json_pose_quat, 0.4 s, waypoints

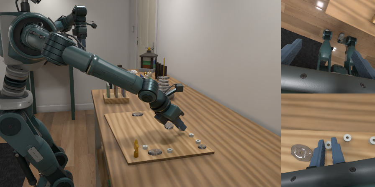R 510 -600 37, 69 11 -72, 16 -99 0, 15. L 309 170 250, 0 0 -100, 0 -100 0, 110. Base. Camera 19 -1359 387, 39 89 -25, 92 -39 2
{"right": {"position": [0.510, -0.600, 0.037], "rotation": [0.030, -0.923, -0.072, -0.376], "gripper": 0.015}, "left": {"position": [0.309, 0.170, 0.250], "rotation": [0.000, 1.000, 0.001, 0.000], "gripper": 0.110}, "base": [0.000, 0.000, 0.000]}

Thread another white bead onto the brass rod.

{"right": {"position": [0.532, -0.542, 0.085], "rotation": [0.031, -0.921, -0.077, -0.380], "gripper": 0.000}}
